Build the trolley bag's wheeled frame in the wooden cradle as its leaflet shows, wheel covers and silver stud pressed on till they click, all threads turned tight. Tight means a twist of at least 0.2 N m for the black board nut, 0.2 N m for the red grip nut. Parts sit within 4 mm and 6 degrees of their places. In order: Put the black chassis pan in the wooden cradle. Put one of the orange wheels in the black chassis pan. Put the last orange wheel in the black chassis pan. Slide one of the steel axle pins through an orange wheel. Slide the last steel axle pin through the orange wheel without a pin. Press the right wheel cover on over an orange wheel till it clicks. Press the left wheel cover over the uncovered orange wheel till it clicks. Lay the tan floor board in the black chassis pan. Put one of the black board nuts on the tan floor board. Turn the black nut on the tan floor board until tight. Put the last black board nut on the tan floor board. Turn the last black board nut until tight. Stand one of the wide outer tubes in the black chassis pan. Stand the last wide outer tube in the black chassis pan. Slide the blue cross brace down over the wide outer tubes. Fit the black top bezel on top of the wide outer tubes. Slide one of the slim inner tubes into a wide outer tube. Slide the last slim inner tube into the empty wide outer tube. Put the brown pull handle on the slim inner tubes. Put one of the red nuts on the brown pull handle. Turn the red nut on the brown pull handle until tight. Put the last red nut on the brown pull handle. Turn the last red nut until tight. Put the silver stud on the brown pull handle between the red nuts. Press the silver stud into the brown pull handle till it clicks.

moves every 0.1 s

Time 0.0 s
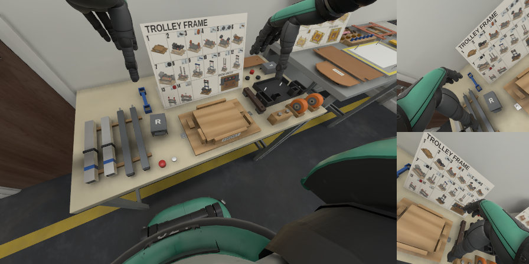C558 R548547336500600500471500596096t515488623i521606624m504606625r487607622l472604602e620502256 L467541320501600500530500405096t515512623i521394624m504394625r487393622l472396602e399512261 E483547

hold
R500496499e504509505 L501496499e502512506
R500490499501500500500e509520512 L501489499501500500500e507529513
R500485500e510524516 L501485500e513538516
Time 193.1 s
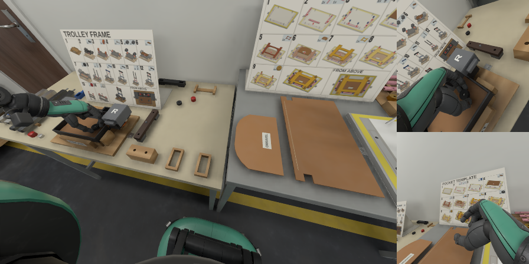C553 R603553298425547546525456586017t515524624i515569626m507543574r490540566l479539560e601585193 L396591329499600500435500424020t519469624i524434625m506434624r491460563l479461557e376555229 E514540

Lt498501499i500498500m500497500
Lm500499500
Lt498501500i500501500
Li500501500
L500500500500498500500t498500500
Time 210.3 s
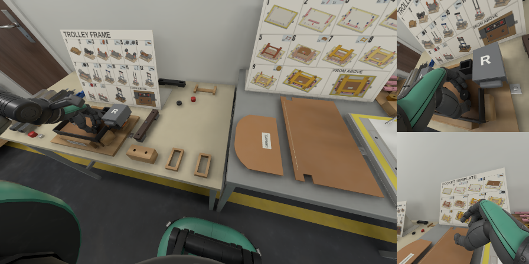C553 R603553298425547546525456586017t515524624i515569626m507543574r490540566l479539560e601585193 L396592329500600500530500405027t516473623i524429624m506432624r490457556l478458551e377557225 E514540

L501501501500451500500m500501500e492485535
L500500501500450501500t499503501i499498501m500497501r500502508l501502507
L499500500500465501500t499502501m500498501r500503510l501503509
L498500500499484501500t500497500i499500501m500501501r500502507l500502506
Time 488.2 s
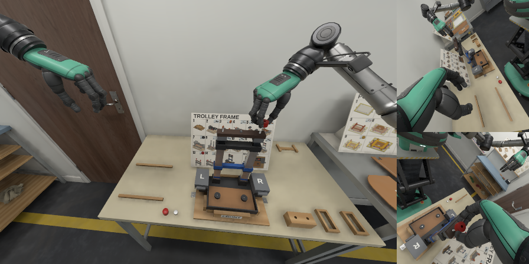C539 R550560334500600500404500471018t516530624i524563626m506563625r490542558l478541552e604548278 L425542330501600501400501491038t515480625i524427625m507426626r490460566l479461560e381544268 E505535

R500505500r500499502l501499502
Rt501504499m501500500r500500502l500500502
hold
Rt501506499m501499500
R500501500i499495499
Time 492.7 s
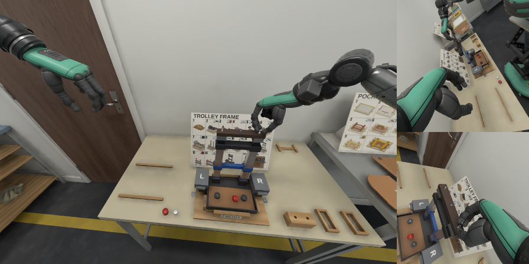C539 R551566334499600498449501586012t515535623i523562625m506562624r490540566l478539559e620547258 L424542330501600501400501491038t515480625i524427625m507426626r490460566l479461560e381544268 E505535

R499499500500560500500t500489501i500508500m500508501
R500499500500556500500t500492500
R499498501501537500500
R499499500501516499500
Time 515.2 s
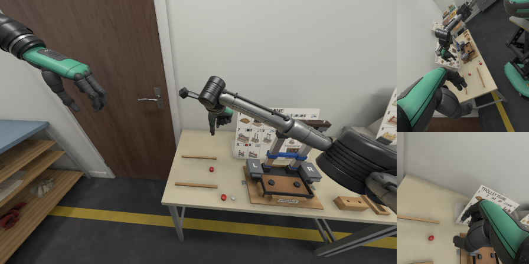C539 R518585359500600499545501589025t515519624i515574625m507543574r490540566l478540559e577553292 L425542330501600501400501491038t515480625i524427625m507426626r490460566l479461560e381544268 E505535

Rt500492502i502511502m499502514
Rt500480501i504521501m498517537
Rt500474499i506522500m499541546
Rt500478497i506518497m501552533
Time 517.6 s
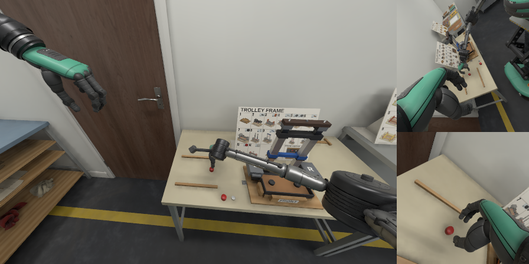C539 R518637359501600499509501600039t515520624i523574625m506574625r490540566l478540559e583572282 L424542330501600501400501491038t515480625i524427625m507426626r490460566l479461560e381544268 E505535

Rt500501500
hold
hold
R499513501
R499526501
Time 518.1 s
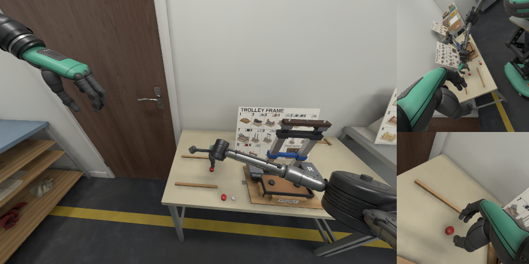C539 R518638359501600499509501600038t515520624i523573625m506574625r490540566l478540559e582573282 L424542330501600501400501491038t515480625i524427625m507426626r490460566l479461560e381544268 E505535

R499531500
R499524500e494506498
R500520500
R500516500
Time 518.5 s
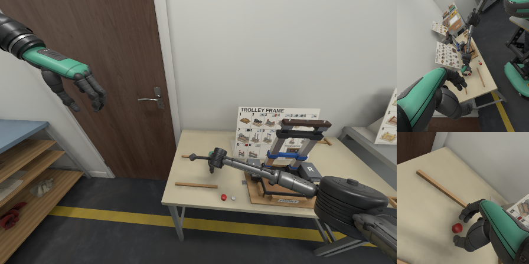C539 R518649359501600499509501600038t515520624i523573625m506573625r490540566l478540559e579577281 L425542330501600501400501491038t515480625i524427625m507426626r490460566l479461560e381544268 E505535

R500510499
hold
hold
R500500500
Rt500505500i500496500m500495500
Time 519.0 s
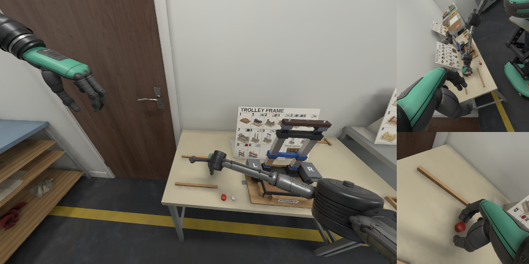C539 R518652359501600499509501600038t515520624i523573625m506573625r490540566l478540559e578578281 L424542330501600501400501491038t515480625i524427625m507426626r490460566l479461560e381544268 E505535

hold
Rt500505500i500495500m500495500
Rt500504500i500496500m500495500
Rt500501500i500498500m500499500
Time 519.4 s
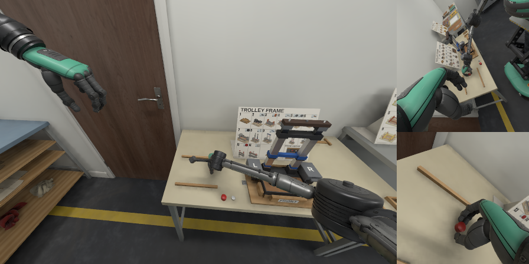C539 R518652359501600499509501600025t515527624i523567625m506566625r490540566l478540559e578578281 L424542330501600501400501491038t515480625i524427625m507426626r490460566l479461560e381544268 E505535

Rt500508498i500496499m500496499r500500499
Rt500502500i500498500m500499500r500501500
Rt500506499i500498500m500497499
Rt501512497i500495499m500494498r500500497l501500498
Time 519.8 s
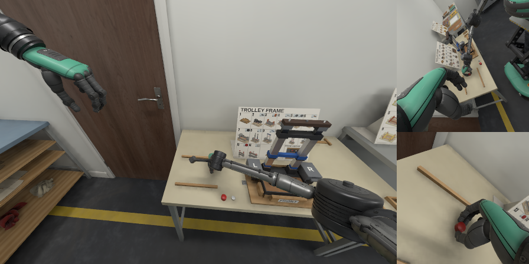C539 R518652359501600499509501600020t515530624i523565625m506565625r490541566l478540559e578578281 L424542330501600501400501491038t515480625i524427625m507426626r490460566l479461560e381544268 E505535

Rt501515495i499493498m500493497r500500497
Rt501510497i499495499m500494498r500500497l501500497
Rt500508498r500500497
Rt500503499i500497499m500496499l500500498
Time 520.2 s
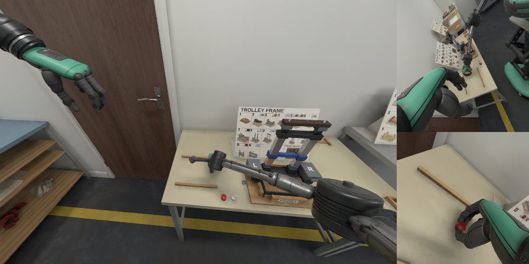C539 R518652359501600499509501600018t516532624i523564625m506564625r490540562l479540556e578578281 L424542330501600501400501491038t515480625i524427625m507426626r490460566l479461560e381544268 E505535

R500499500t500502500i500498500m500497500r500500497l500500498
R500498500t500507498i500497499m500495499l500500498
Rt501513497i499495499m500493498r500501498l500501498
Rr500501498l500501498
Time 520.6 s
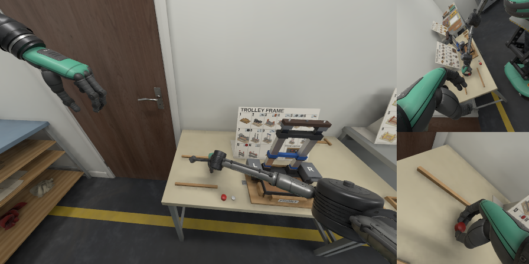C539 R518652359501600499509501600017t516531624i523563625m507564625r490541559l479540553e578578281 L424542330501600501400501491038t515480625i524427625m507426626r490460566l479461560e381544268 E505535

Rr500501498l500501498
R500497500t500510497
R500493500t500509498i500496499r499501498l500501499
R500488500t500507498m499494498
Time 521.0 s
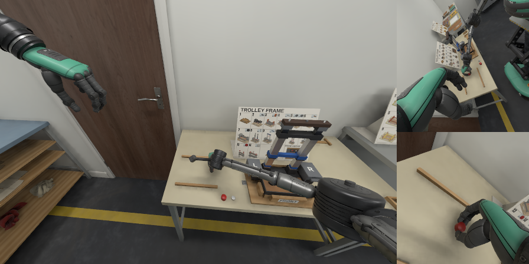C539 R518650359501600499509501600018t515531624i524563625m507564625r490542556l478542551e578577281 L424542330501600501400501491038t515480625i524427625m507426626r490460566l479461560e381544268 E505535

R500485500i500497499m499495498r500501499
R500483500t500506498
R500483499i500498499m500496498r500501500
R501486499
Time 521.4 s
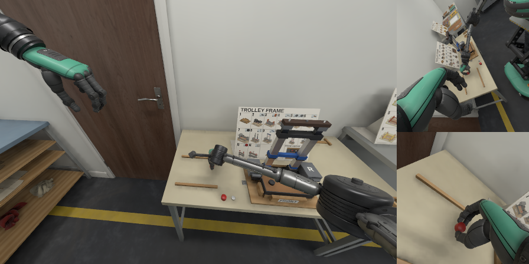C539 R518644359501600499509501600018t515530624i524563625m506564625r490543556l478542551e580575281 L424542330501600501400501491038t515480625i524427625m507426626r490460566l479461560e381544268 E505535

Rt501509498
Rt501510497i499497499m500495498
Rt501511497i499496499m500494498
hold
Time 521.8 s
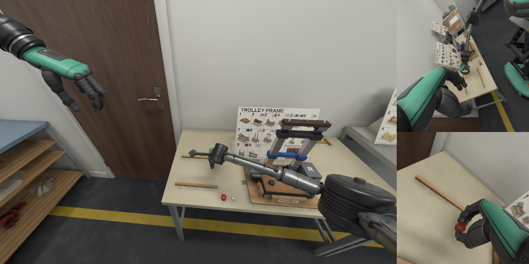C539 R518643359501600499509501600017t516531624i524563625m506564625r490543556l478542551e581575281 L424542330501600501400501491038t515480625i524427625m507426626r490460566l479461560e381544268 E505535

R500497500500499500500t501511497m500493498
R505487498500495501500
R510474497500490501500e523485498
R516462496500485500500e532478495
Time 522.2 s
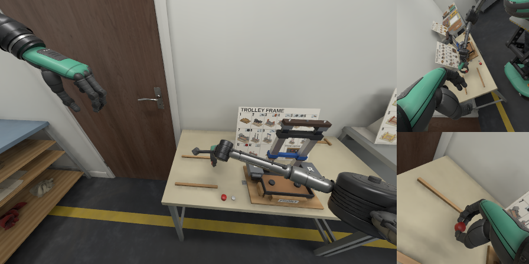C539 R520636358500600499500501600017t516531624i524563625m507564625r490543556l478542551e585572281 L424542330501600501400501491038t515480625i524427625m507426626r490460566l479461560e381544268 E505535

R518455495500482500500t500513496i499495499e534474494
R519451495500481501500t500514496i499494499m499492497
R519451495500480501500
R519451495500480501500
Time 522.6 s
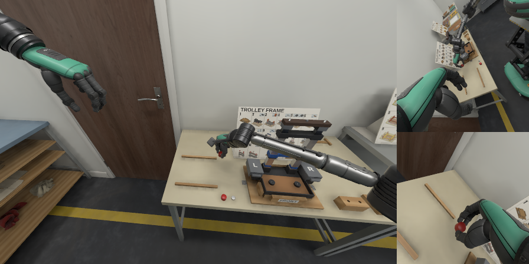C539 R528617357500600500473500596017t515532624i524563625m506564625r490543556l478542551e598562278 L424542330501600501400501491038t515480625i524427625m507426626r490460566l479461560e381544268 E505535

R519450495500480500500t501512497
R519450495499481500500t501511497i499496498m500493497
R519450495499481500500t501510497
R520451496499480501500t501509498i500497499m500494498
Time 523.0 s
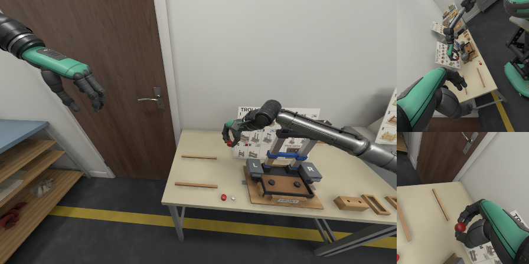C539 R535597355500600500449500586017t516531624i523563625m506563625r490543556l478542551e607553273 L424542330501600501400501491038t515480625i524427625m507426626r490460566l479461560e381544268 E505535

R521452496500480501500t500510497e512480492
R524455496499480501500t500511496i499496499
R526458497499481500500t500511497i499496499
R530463497499481500500t500510497
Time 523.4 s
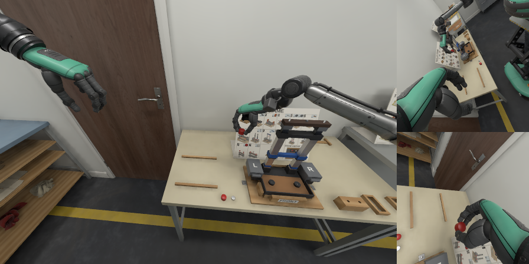C539 R545580353499600500428499569017t516531624i523563625m506564625r490543556l478542551e611547270 L425542330501600501400501491038t515480625i524427625m507426626r490460566l479461560e381544268 E505535

R533467498500480500500t500512497i499495499m500493497
R536471498500480500500m500492497
R539474498500481500500
R541476498500481500500m500493497
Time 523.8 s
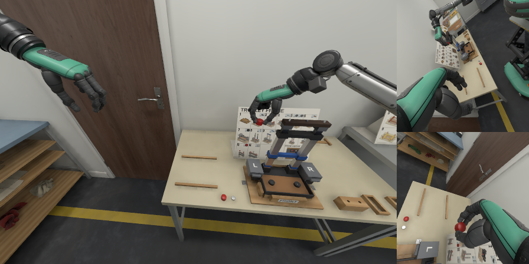C539 R559568352498600500412499547017t515531624i523563625m506563625r490543556l478542551e612544269 L424542330501600501400501491038t515480625i524427625m507426626r490460566l479461560e381544268 E505535

R542477499500481499500t500510497i500496499
R541478499499481499500t500509497i500497499m500494497
R540478499499481499500m500494498e491484511
R537481499499482499500t500508498m500495498
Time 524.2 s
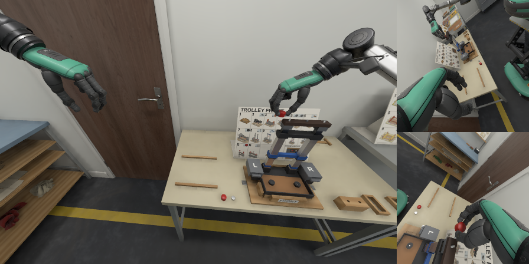C539 R576559352498600500402498522017t515531624i524563625m506564625r490543556l478542551e610540272 L424542330501600501400501491038t515480625i524427625m507426626r490460566l479461560e381544268 E505535

R533486499500484499500t501511497m500494498
R522500499500490499500t501512497i499496499m500493497
R512511499500495499500
R504512500499498499500
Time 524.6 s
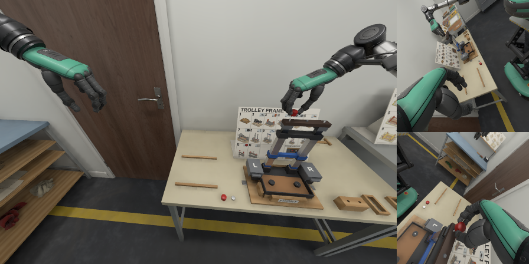C539 R583560351499600500400499509017t516531624i523563625m507564625r490543556l478542551e608537274 L424542330501600501400501491038t515480625i524427625m507426626r490460566l479461560e381544268 E505535

R501505500
hold
hold
Rt500510497
Ri500497499m499494498
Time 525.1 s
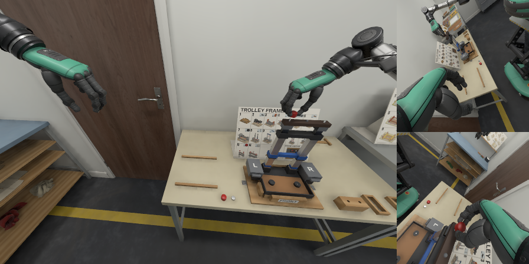C539 R583561351499600500400499509017t516531624i523563625m507563625r490543556l478542551e608538275 L424542330501600501400501491038t515480625i524427625m507426626r490460566l479461560e381544268 E505535

R501502500
R500504501
R500506501
R500507500
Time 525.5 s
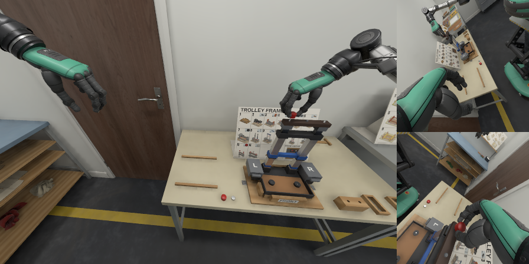C539 R583562352499600500400499509017t516531624i524563625m506564625r490543556l478542551e608538275 L424542330501600501400501491038t515480625i524427625m507426626r490460566l479461560e381544268 E505535

R500508499
R500508499
hold
hold
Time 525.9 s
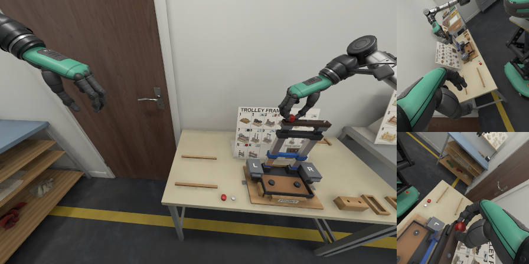C539 R583565352499600500400499509017t516531624i524563625m506564625r490543556l478542551e608540274 L424542330501600501400501491038t515480625i524427625m507426626r490460566l479461560e381544268 E505535

hold
R501501500500523500500t500511497i499496499m500493497
R501501500500547500500e531506462
R502501498500559501500
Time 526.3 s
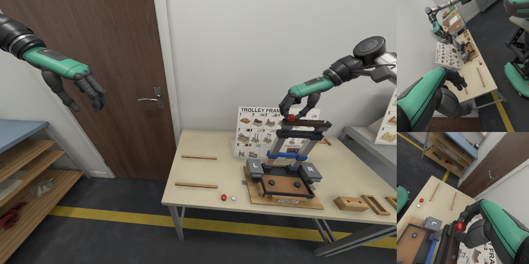C539 R584565352500600499407500538017t515531624i523563625m506564625r490543556l478542551e614541267 L425542330501600501400501491038t515480625i524427625m507426626r490460566l479461560e382544268 E505535

R500501497500560501500
R499501498500560501500
R498501499500560501500e512492477
R498501500500560500500
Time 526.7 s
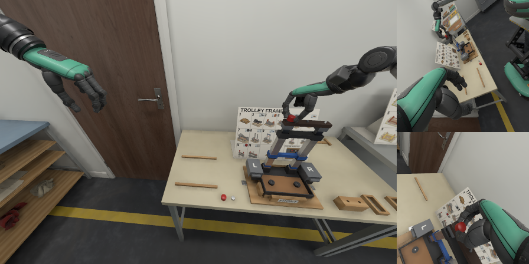C539 R584565351499600499465501594017t515531624i523563625m506564625r490543556l478542551e622540254 L424542330501600501400501491038t515480625i524427625m507426626r490460566l479461560e381544268 E505535

R499501499500560500500t501509497i500497499m500494498
R499501500501560500500t500503500i500499500m500498500
R499500500501553500500t500499500i500501500m500501500
R499501501500515499500t500499500i500502500m500501500
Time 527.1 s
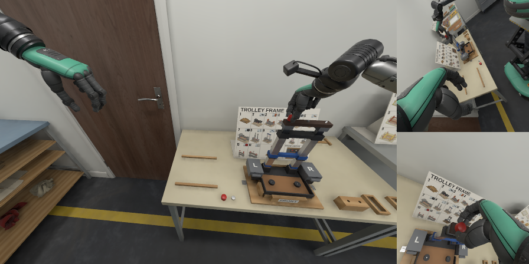C539 R584565351498600500543501590019t514530624i524563625m506565625r490543556l478542551e620538259 L424542330501600501400501491038t515480625i524427625m507426626r490460566l479461560e381544268 E505535

R499501501499472499500t501499500i500503500m500502500
R501500500499446499500t500498500i500503500m500502500e511501478
R502499499500440500500t500496500i500504500m500504500
R502499499501439500500
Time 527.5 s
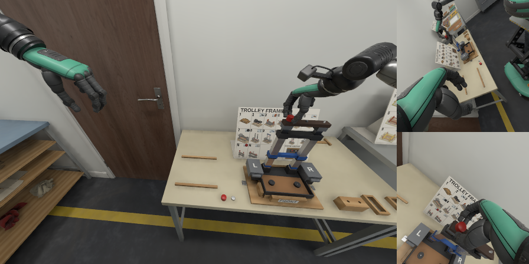C539 R583565351500600498490502599025t515527624i524567625m506567625r490543556l478542551e622539254 L425542330501600501400501491038t515480625i524427625m507426626r490460566l479461560e381544268 E505535

R500500500501439501500t500497500r500499502l500499501
R500499501501439501500r500498503
R500499502501440501500t500503500i500499500m500497500r500498509l501497508
R500499501500440500500t500505500i500497500m500495500e473498542
